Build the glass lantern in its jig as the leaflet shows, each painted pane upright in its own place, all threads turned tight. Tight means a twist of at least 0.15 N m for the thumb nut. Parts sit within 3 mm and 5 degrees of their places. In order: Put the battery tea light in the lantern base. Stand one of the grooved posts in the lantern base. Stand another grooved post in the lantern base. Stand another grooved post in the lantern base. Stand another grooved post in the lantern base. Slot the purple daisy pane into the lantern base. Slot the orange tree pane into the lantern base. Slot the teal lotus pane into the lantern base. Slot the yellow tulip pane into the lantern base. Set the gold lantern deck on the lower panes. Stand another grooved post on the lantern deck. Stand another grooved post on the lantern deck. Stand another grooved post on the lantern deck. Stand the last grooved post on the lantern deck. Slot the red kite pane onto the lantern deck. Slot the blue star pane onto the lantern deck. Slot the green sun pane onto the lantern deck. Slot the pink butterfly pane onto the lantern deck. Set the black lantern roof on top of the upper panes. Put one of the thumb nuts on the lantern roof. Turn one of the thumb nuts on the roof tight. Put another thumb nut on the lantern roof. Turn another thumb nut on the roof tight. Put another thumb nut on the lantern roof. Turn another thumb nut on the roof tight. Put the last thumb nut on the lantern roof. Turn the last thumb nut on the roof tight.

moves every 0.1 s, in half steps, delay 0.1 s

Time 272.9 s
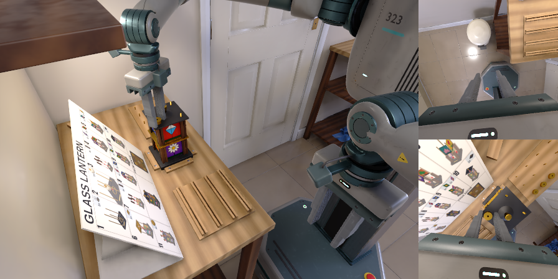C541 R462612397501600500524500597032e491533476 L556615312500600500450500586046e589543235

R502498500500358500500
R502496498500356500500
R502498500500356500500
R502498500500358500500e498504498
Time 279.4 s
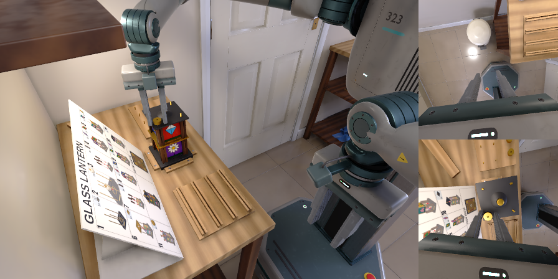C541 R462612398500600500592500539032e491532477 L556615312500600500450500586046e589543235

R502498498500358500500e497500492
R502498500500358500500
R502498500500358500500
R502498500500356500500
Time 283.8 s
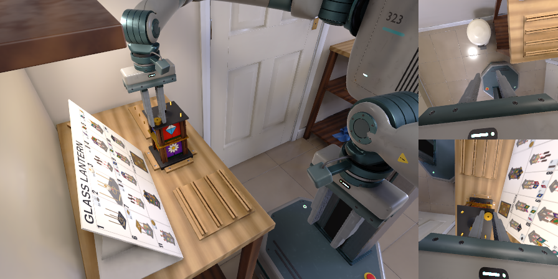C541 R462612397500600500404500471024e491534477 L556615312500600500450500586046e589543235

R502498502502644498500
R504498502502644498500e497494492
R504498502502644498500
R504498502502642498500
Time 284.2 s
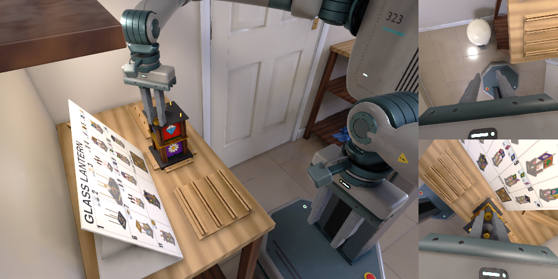C541 R462612397500600500414500552024e491534477 L556615312500600500450500586046e589543235

R504498502502642498500e497498492
R504498502502642498500
R504498500502644500500e497494490
R504498500502644500500
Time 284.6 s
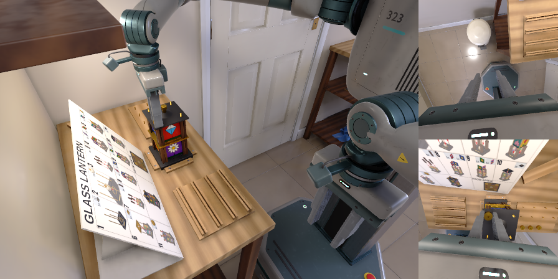C541 R462612397501600500480500598023e491533476 L556615312500600500450500586046e589543235

R504498500502644500500
R504498500502642500500e497496492
R504498500502642500500
R504498500502642500500
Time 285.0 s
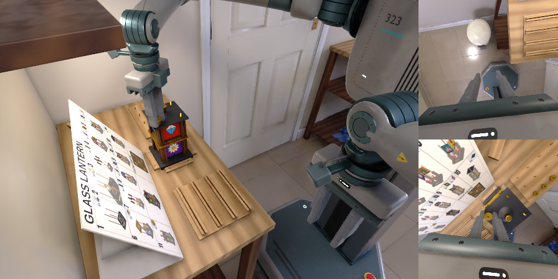C541 R462612397501600500559500581023e491533476 L556615312500600500450500586046e589543235

R504498500502644500500e497498492
R504498500500644500500
R504498500500618500500
R504498500500574500500
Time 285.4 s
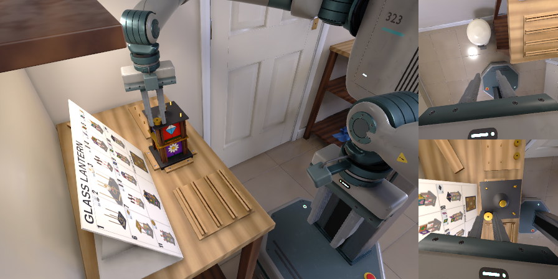C541 R462612397500600500599500514023e491532476 L556615312500600500450500586046e589543235

hold
hold
hold
hold
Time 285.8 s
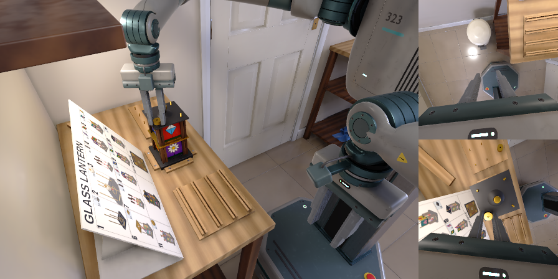C541 R462612397500600500600500500023e491533476 L556615312500600500450500586046e589543235

R502498500500454500510e497498492
R502498500500408500508
R502498500500374500500
R502498500500362500500e497502492
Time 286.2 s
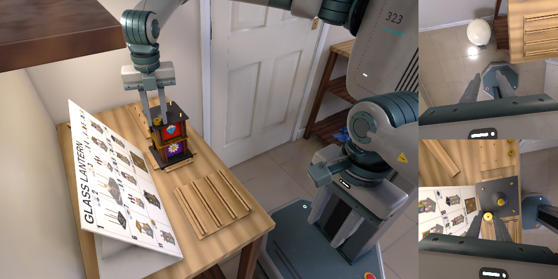C541 R462612397501600500592499539031e491533476 L556615312500600500450500586046e589543235

R502498500500360500500
R502496500498358500500
R502498500498358500500e498500496
R502498500500356500500
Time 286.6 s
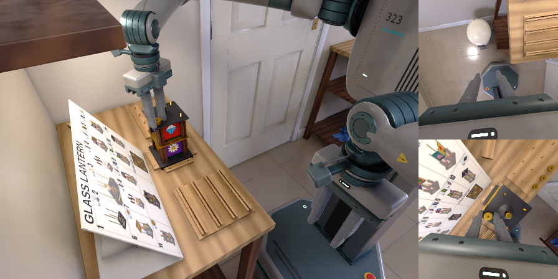C541 R462613397501600500535500594031e491533477 L556615312500600500450500586046e589543235

R502498500500356500500
R504498498500358500500
R504498500500358500500e497504492
R502496500500358500500
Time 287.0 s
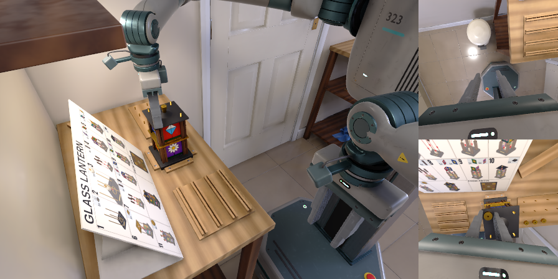C541 R462613397501600500454500589031e491534476 L556615312500600500450500586046e589543235

R502496500498356500500
R502496500498358500500e498500496
R502498500498358500500
R502498500500358500500
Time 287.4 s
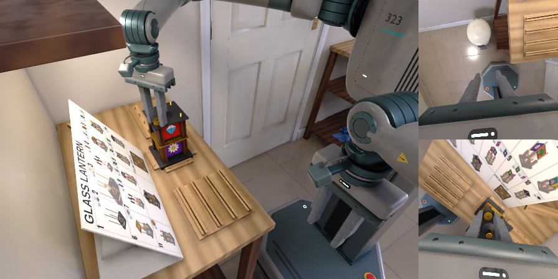C541 R462612398501600500404501526031e491534476 L556615312500600500450500586046e589543235

R502498498500356502500e497500492
R502498498500356502500
R504498500498358500500
R504498500498358500500
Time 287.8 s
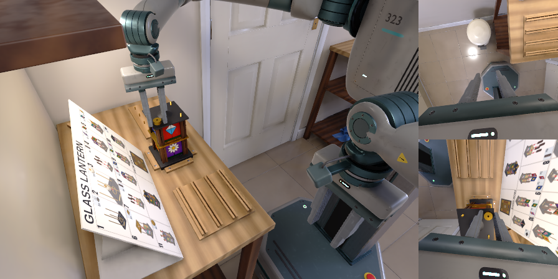C541 R462612397501600501416501446031e491534476 L556615312500600500450500586046e589543235

R502498500498358500500e498502496
R502498500500358500500
R502498500500358500500
R502498500500358500500e497502494
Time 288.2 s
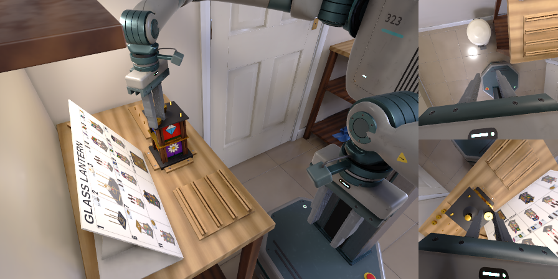C541 R462612397501600501482501402031e491534476 L556615312500600500450500586046e589543235

R502498500498356500500
R502498500498356500500
R504498500498356500500e500502500
R504498500498366500500
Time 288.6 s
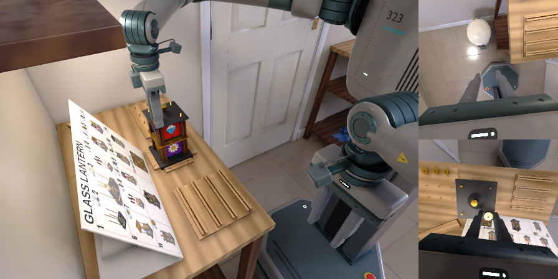C541 R462613397501600500561500421031e491535476 L556615312500600500450500586046e589543235

R502498500500404500500
R502496498500448500500
hold
hold
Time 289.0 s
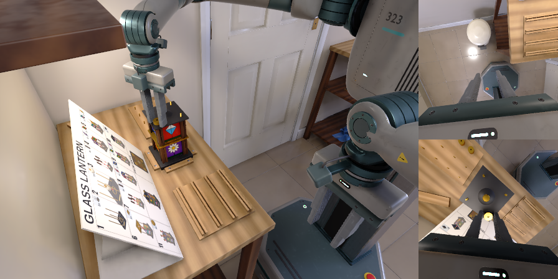C541 R462612397501600501588499453031e491535476 L556615312500600500450500586046e589543235

hold
hold
R502498500500546500482
R502498500500592500500e498500496
R502498500500626500500
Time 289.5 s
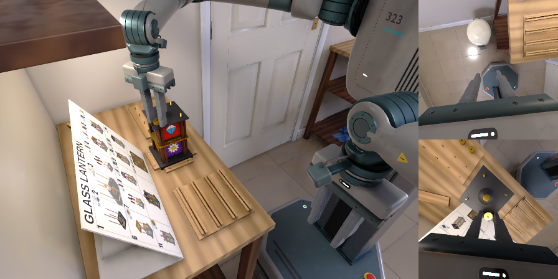C541 R462612397501600500582499442024e491535476 L556615312500600500450500586046e589543235

R502498500502638500500
R502498500502642500500e498496496
R502500500502644500500
R502500500502642500500
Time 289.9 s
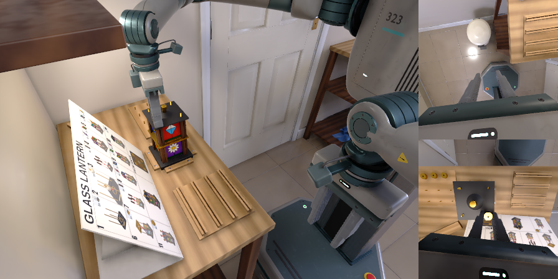C541 R462612397501600500516500401023e491535477 L556615312500600500450500586046e589543235

R502500500502642500500e498498496
R502500500502642500500
R502500500502644500500
R502500500504644500500e497496492
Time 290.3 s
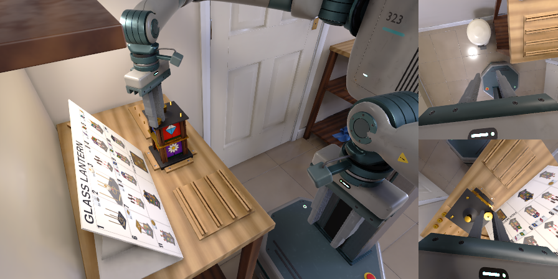C541 R462612397501600499447500415023e491534477 L556615312500600500450500586046e589543235

R502500502502642498500
R504500500502642498500
R504500500502642498500e497498492
R504500500502644498500
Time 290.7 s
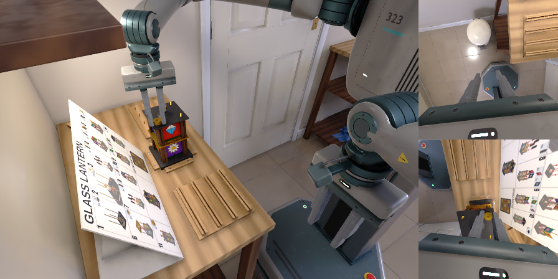C541 R462613397500600500400500492023e491534477 L556615312500600500450500586046e589543235

R504500500502644498500
R504500500502642498500e497498492
R504500500502642500500
R504500500500642500500
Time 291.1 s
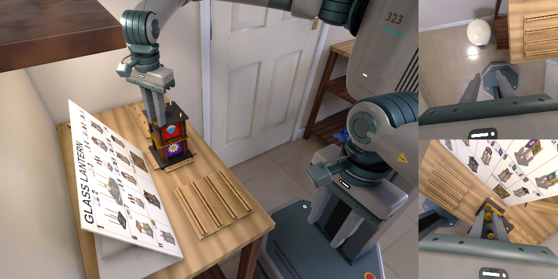C541 R462613397501600500420500560023e491534476 L556615312500600500450500586046e589543235

R504500500500644500500e498500496
R504500500500644500500
R504500500502642500500e498496496
R504500500502642500500
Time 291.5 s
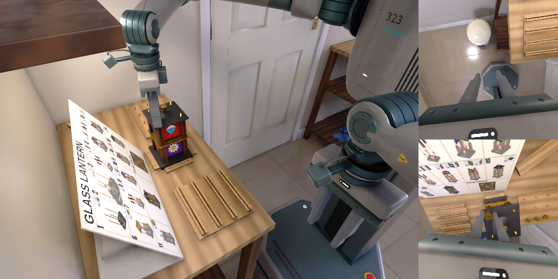C541 R462613397501600500501500600023e491533476 L556615312500600500450500586046e589543235

R504500500502642500500
R504500500502642500500e498496496
R504500500500642498500
R504500500500644498500
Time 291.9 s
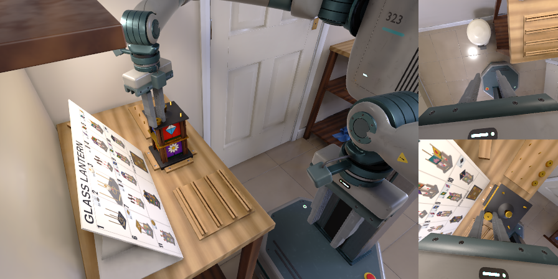C541 R462613397500600500567500574023e491533476 L556615312500600500450500586046e589543235

R504500500500636498500e497500492
R504500500500598500500
hold
hold
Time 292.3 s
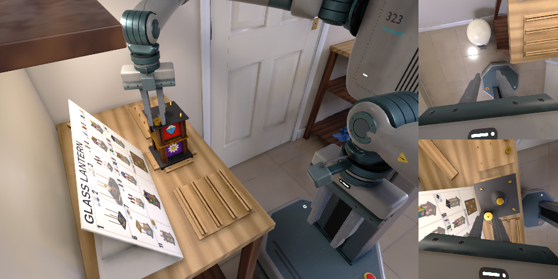C541 R462613397500600500600500504023e491532476 L556615312500600500450500586046e589543235

hold
hold
R502500500500500498500
hold
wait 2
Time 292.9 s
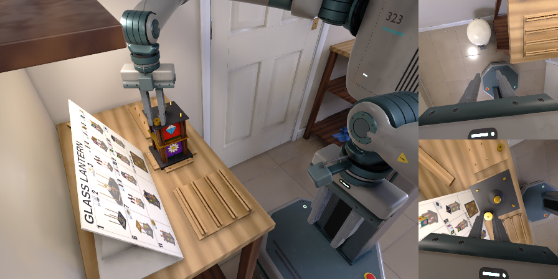C541 R462613397501600500600499499023e491532476 L557615312500600500450500586046e589543235

R504500500500458500510
R504500500500416500508
R504500500500386500500e497502492
R502496500500376500500
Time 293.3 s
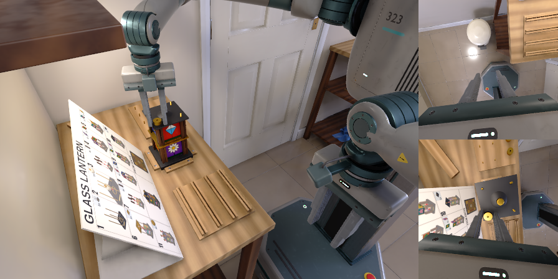C541 R462613397501600500596499526031e491533476 L556615312500600500450500586046e589543235

R502496500500372500500
R502496500500372500500e497502492
R502498500500372500500
R502498500500372500500
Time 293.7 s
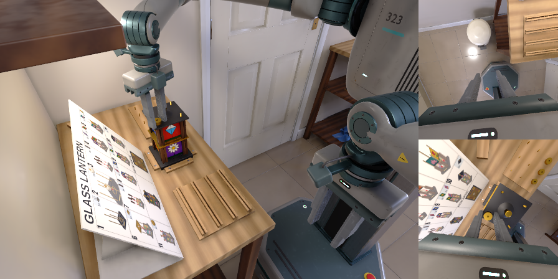C541 R462613397501600500546499589031e491533476 L556615312500600500450500586046e589543235

R502498500500372500500e498500496
R502498500500372500500
R502496500498372500500
R502498500500372500500
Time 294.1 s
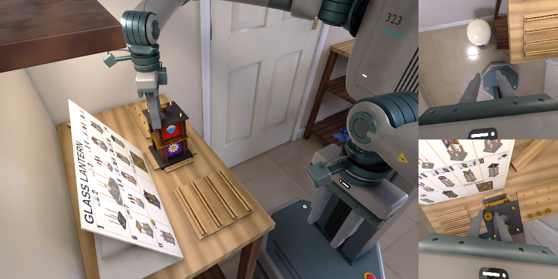C541 R462613397501600500473500596031e491533476 L556615312500600500450500586046e589543235

R502498500500372500500e498500496
R502498500500372500500
R502498498500372500500
R504498500500380500500
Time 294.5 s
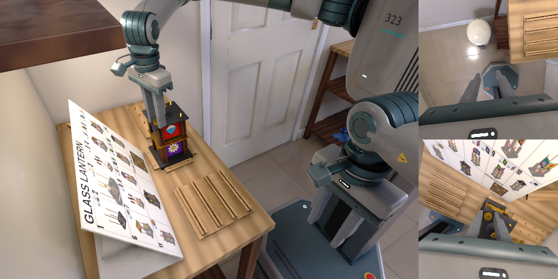C541 R462613397501600500415500553031e491534476 L556615312500600500450500586046e589543235

R504498500500414500500
R502498500500452500500
R502498500
hold
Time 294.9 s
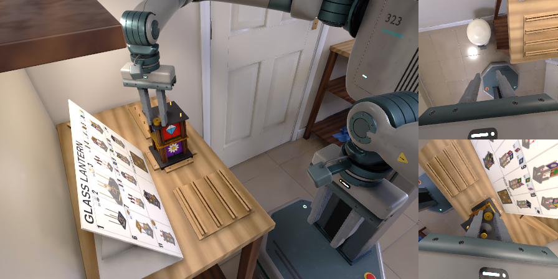C541 R462613397501600501401501517031e491535476 L556615312500600500450500586046e589543235

hold
hold
R504498500500542500482e498494496
R504498500500584500500
R502498500500614500500
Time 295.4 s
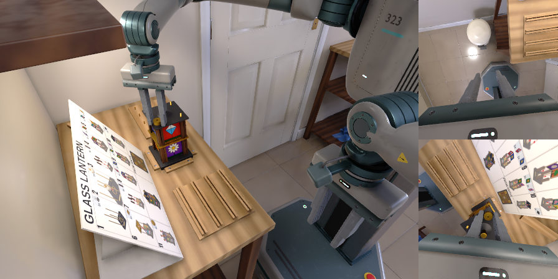C541 R462613397501600501404501528023e491534476 L556615312500600500450500586046e589543235

R502498500500624500500e498498496
R502498500500628500500
R502498500502628500500
R502498500502630500500e497498492
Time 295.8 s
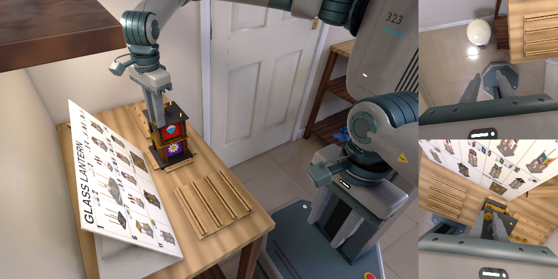C541 R462613397501600500445500584023e491534476 L556615312500600500450500586046e589543235

R502498500502628500500
R502498500502628500500
R502498500502624500500e498496496
R502498500500488500500
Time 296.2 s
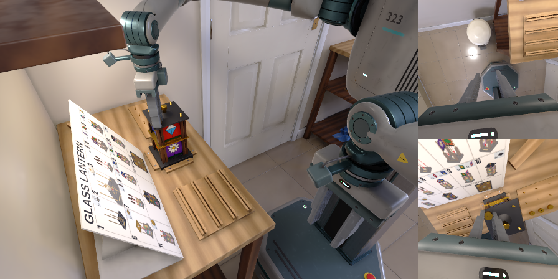C541 R462613397501600500516499599022e491533476 L556615312500600500450500586046e589543235

hold
hold
hold
hold
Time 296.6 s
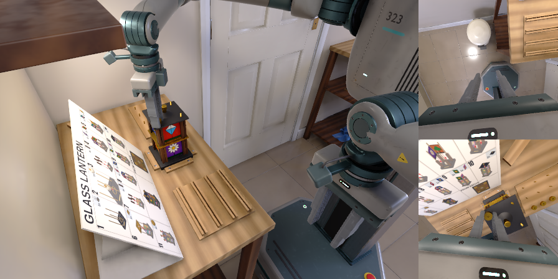C541 R462613397501600500507500600022e491533476 L556615312500600500450500586046e589543235

R504498500500512500500
R504498500500530500500
R504498500500546500500
R502498500500550500500
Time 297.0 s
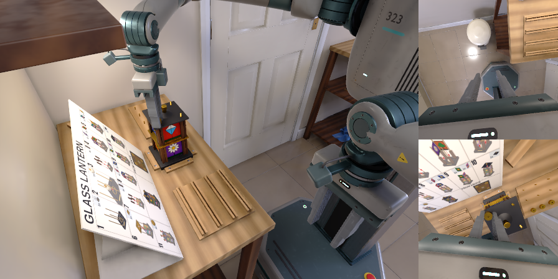C541 R462613397501600500511500599022e491534476 L556615312500600500450500586046e589543235

R502498500500538500500
hold
hold
hold
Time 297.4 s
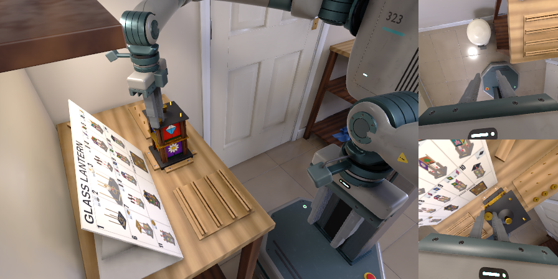C541 R462613397501600500530500596022e491534476 L556615312500600500450500586046e589543235

hold
R502498500500502500512
hold
hold
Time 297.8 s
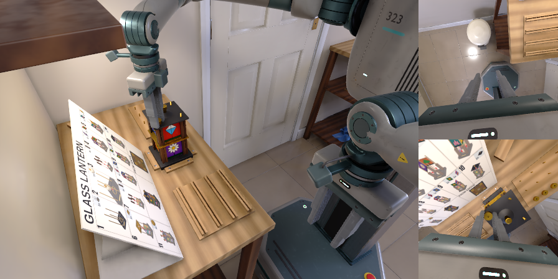C541 R462613397501600500530500595034e491534476 L556615312500600500450500586046e589543235

hold
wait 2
R504474500
R504450504
R500432530500492502500
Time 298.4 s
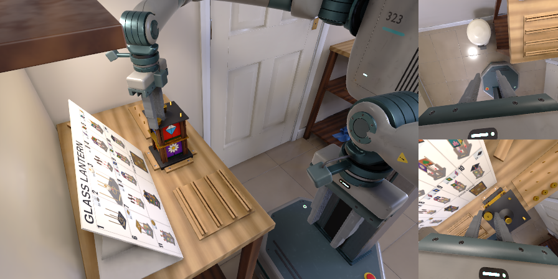C541 R462611397501600500531500595034e491533477 L556615312500600500450500586046e589543235

R495434560500482502500e522474544
R492452596500470500500e535482567
R490474622502464500500
R487492635502460500500
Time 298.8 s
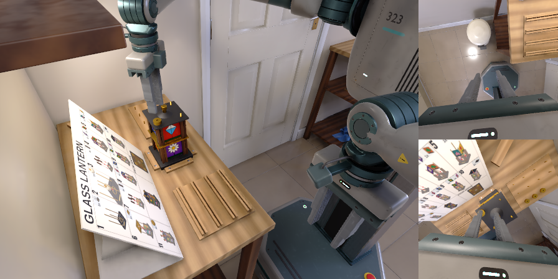C541 R461602405501600500523500597034e494530484 L556615312500600500450500586046e589543235

R486502639502458500500
R487518637500458500500
R487536631500460500500
R490558624502462502500
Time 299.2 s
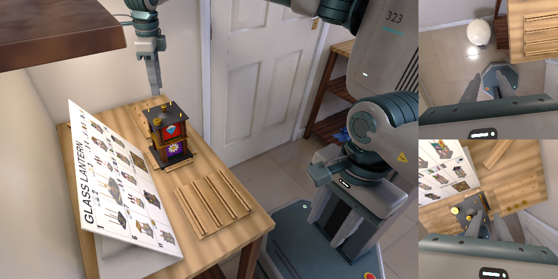C541 R458603431501600500496500600034e507533503 L556615312500600500450500586046e589543235

R490574616502464502500
R489582611502466502500
R489586609502468500500
R491586608500468500500
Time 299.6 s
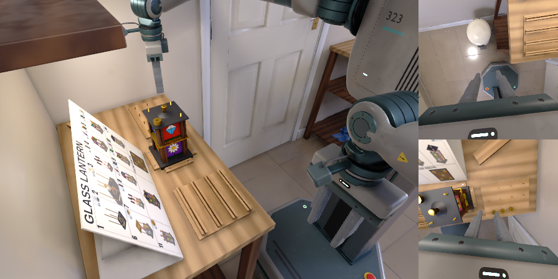C541 R456616451500600500475500597034e515538512 L556615312500600500450500586046e589543234

R491586608500468502500
R491584604500468502500
R492580596502470502500
R494574574502478502500e507508509
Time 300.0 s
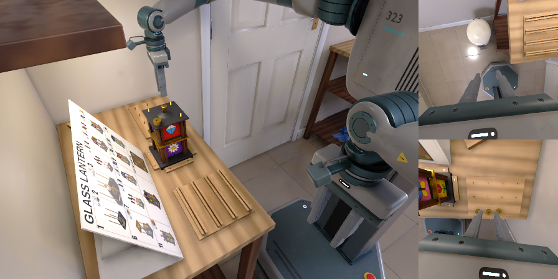C541 R454629466501600500460500591034e520541517 L556615312500600500450500586046e589543234

R496568550502486502500
R498560526500492502500
R501552510
R502534502
